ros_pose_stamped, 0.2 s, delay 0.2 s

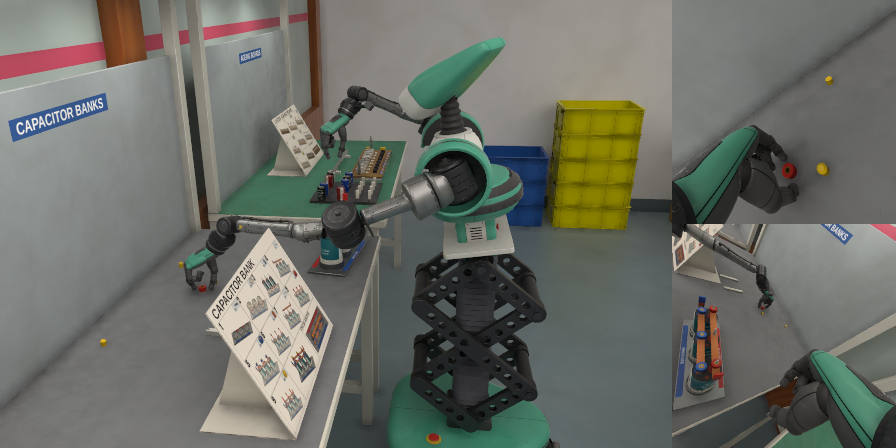R 448 -278 281, 1 1 -100, 76 64 2, 17, tips 15 25 124, 15 69 126, 6 44 74, -10 40 66, -21 39 59. L 752 221 16, 1 -2 -100, -100 -9 0, 21, tips 15 -22 124, 15 -72 125, 6 -43 75, -10 -40 66, -21 -39 59. Base. Camera 85 1673 784, 17 -92 -36, -98 -17 -3
right_pose: {position: {x: 0.4485, y: -0.2778, z: 0.2813}, orientation: {x: 0.421, y: 0.907, z: 0.009, w: 0.004}}
right_gripper: {position: 0.0166}
right_thumb: {thumb_x: 0.0150, thumb_y: 0.0247, thumb_z: 0.1244}
right_index: {index_x: 0.0153, index_y: 0.0689, index_z: 0.1257}
right_middle: {middle_x: 0.0064, middle_y: 0.0439, middle_z: 0.0738}
right_ring: {ring_x: -0.0100, ring_y: 0.0400, ring_z: 0.0659}
right_little: {little_x: -0.0211, little_y: 0.0394, little_z: 0.0592}
left_pose: {position: {x: 0.7515, y: 0.2208, z: 0.0165}, orientation: {x: 0.737, y: -0.675, z: 0.008, w: 0.004}}
left_gripper: {position: 0.0208}
left_thumb: {thumb_x: 0.0145, thumb_y: -0.0219, thumb_z: 0.1243}
left_index: {index_x: 0.0153, index_y: -0.0720, index_z: 0.1254}
left_middle: {middle_x: 0.0059, middle_y: -0.0434, middle_z: 0.0746}
left_ring: {ring_x: -0.0097, ring_y: -0.0402, ring_z: 0.0664}
left_little: {little_x: -0.0210, little_y: -0.0390, little_z: 0.0592}
base: {forward: 0.0000, left: 0.0000, turn_left: 0.000}

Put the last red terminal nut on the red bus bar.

right_pose: {position: {x: 0.4483, y: -0.2778, z: 0.2814}, orientation: {x: 0.421, y: 0.907, z: 0.009, w: 0.004}}
right_gripper: {position: 0.0169}
right_thumb: {thumb_x: 0.0153, thumb_y: 0.0243, thumb_z: 0.1244}
right_index: {index_x: 0.0151, index_y: 0.0684, index_z: 0.1258}
right_middle: {middle_x: 0.0061, middle_y: 0.0441, middle_z: 0.0737}
right_ring: {ring_x: -0.0100, ring_y: 0.0399, ring_z: 0.0658}
right_little: {little_x: -0.0216, little_y: 0.0402, little_z: 0.0591}
left_pose: {position: {x: 0.7515, y: 0.2210, z: 0.0159}, orientation: {x: 0.738, y: -0.675, z: 0.008, w: 0.004}}
left_gripper: {position: 0.0135}
left_thumb: {thumb_x: 0.0155, thumb_y: -0.0279, thumb_z: 0.1243}
left_index: {index_x: 0.0153, index_y: -0.0670, index_z: 0.1254}
left_middle: {middle_x: 0.0058, middle_y: -0.0434, middle_z: 0.0747}
left_ring: {ring_x: -0.0104, ring_y: -0.0407, ring_z: 0.0662}
left_little: {little_x: -0.0207, little_y: -0.0389, little_z: 0.0591}
base: {forward: 0.0000, left: -0.0001, turn_left: 0.000}
